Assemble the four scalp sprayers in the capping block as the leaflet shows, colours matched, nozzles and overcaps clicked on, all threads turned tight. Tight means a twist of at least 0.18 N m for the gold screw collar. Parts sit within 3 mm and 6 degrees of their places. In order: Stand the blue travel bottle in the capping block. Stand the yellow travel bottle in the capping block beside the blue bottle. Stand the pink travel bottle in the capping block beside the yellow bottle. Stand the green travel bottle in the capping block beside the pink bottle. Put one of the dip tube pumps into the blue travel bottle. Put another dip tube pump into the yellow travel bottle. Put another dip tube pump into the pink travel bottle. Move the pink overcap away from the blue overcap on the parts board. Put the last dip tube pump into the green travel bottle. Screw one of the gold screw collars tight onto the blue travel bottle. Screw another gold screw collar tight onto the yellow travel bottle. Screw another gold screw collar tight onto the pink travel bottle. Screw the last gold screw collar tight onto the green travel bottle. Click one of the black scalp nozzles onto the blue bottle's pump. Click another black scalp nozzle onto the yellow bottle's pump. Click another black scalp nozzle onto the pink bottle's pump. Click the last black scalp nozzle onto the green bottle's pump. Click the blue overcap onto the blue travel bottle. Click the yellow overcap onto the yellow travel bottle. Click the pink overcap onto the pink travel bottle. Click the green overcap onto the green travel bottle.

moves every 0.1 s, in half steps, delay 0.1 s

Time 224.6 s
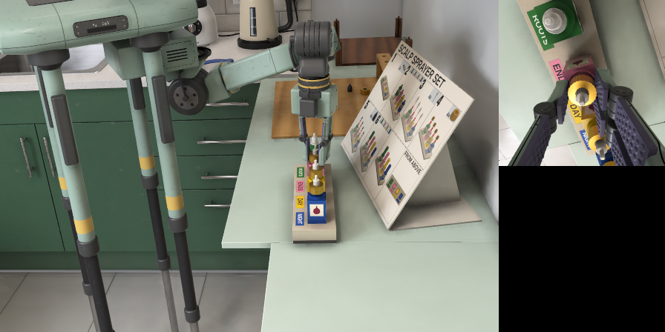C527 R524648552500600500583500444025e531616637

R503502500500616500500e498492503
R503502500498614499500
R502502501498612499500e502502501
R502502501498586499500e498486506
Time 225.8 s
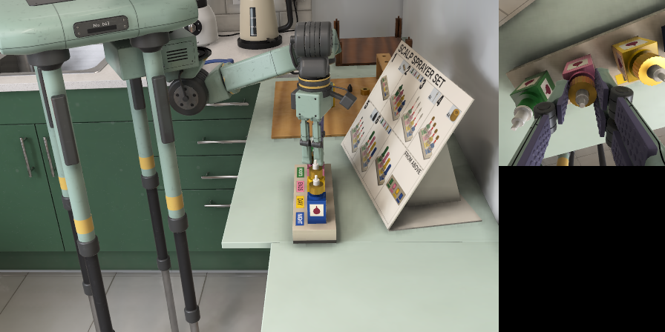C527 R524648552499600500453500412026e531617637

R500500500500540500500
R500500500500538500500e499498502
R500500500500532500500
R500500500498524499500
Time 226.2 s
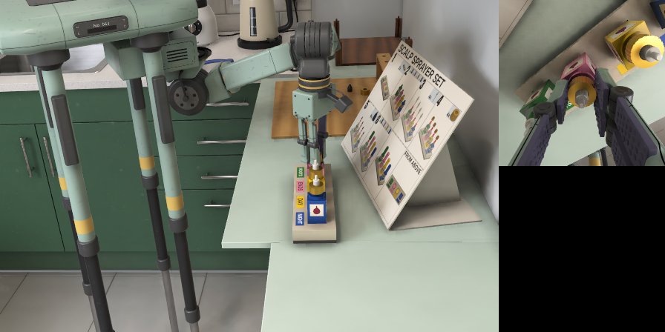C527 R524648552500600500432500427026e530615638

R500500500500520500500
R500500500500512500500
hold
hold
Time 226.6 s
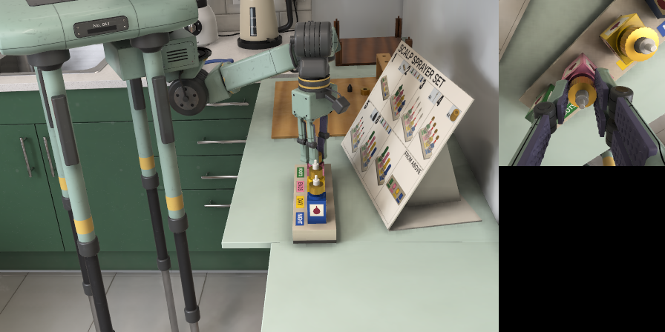C527 R524648552500600500425500434026e530616638

R500500500500502500518
hold
hold
hold
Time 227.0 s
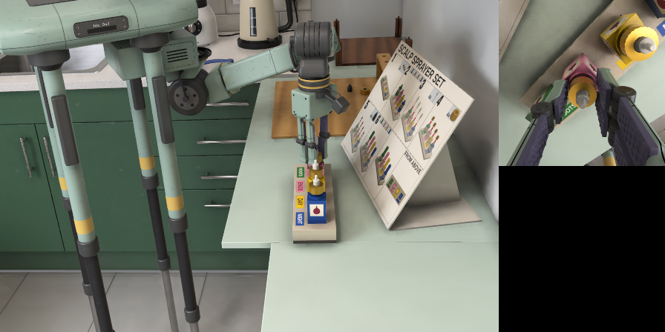C527 R524648552500600500424500435037e530616638

hold
hold
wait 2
R502472501
R501444506500498500500
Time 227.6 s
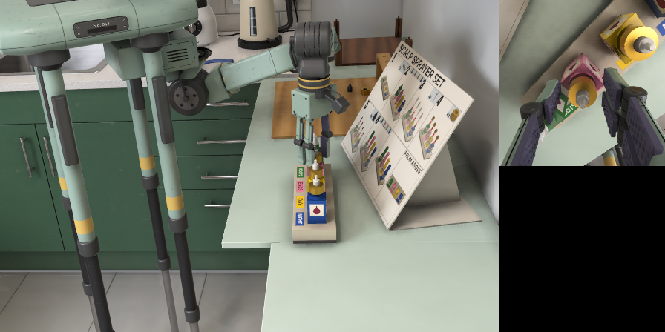C527 R524648552500600500424500435044e530616638

R503424522500486500500e487458510
R506426543500472500500e490454533
R514450572500454500500e499466566
R517480595500442500500e506482592
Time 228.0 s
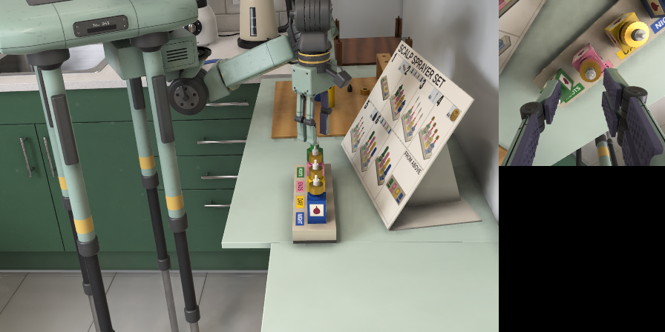C527 R525633559500600499434499425044e528607644

R520500607502434501500e506492609
R517510610502432501500e499494614
R519516612502430501500e492496616
R519516612502430501500e484496617
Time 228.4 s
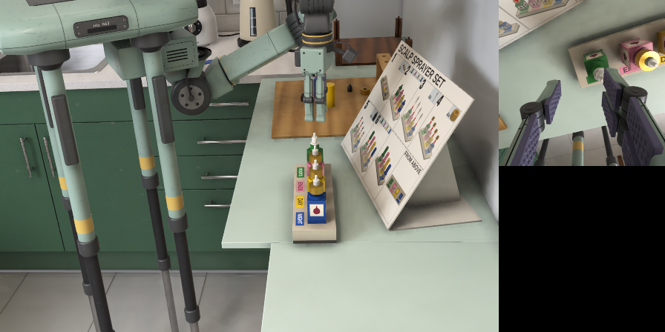C527 R529633581500600499475499403044e528606668

R520516613502428501500e476498614
R521514611502430501500e469498610
R523514610502430501500e460498606
R526516610502430501500e453500601
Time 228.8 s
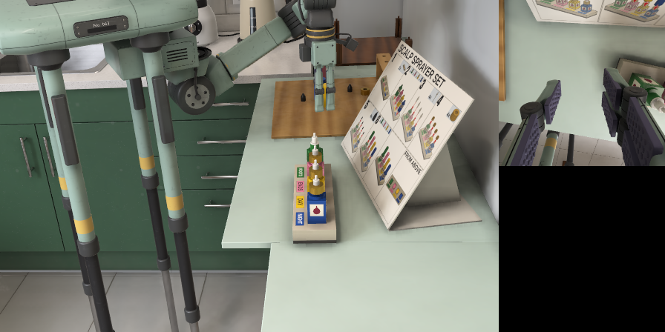C527 R532636601500600499520499402044e524605686

R527516611502430501500e448500594
R528514609502430501500e445500589
R531514606502430501500e442500579
R535514607502430501500e439502574
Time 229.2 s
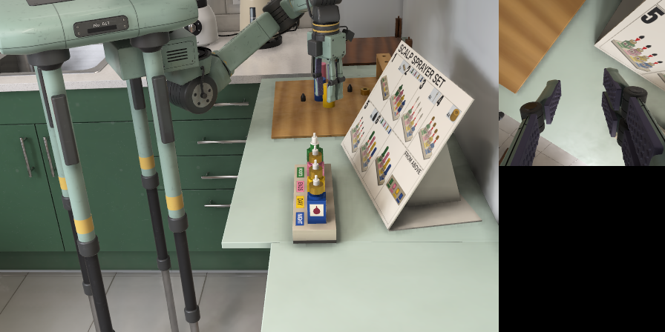C527 R539639627500600499570500428044e511606711

R538514607500430500500e438502566
R538514607501430498500e440500557
R542514605503430500500e446500546
R545514602502430501500e450498537
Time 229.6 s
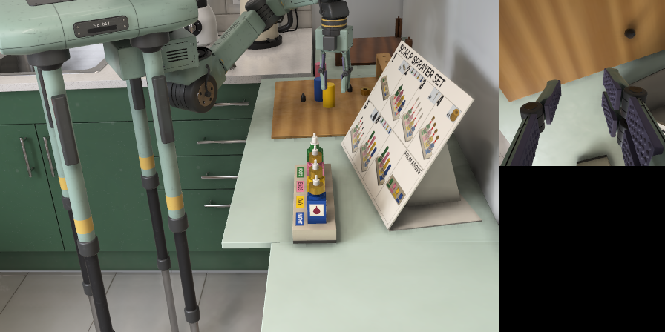C527 R546642649500600499596500472044e498606723

R546516603502430501500e455498531
R547514601501430498500e460496525
R547514598501432498500e468496518
R550514601500430500500e474496513
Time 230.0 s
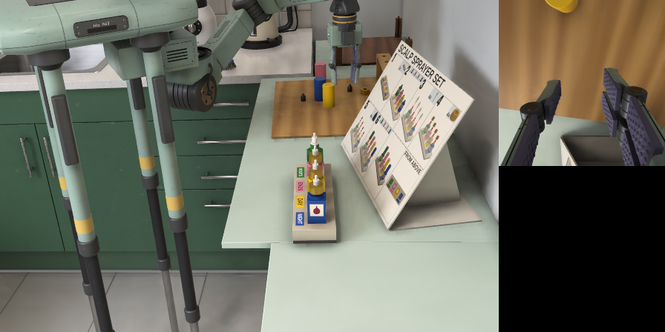C527 R555645668500600499599500516044e491606728

R551514599500432500500e484498508
R551514599503432500500e491500505
R550514598503432500500e499500502
R551514597501434498500e503502500
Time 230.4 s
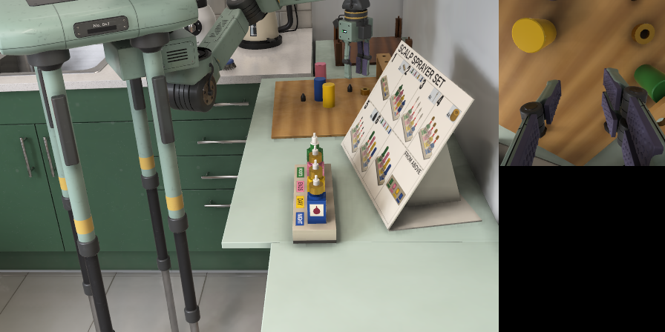C527 R567648691499600499575501566044e488606730

R546514587501440498500e507504498
R535510569501452498500e510504497
R520506539501472498500
hold
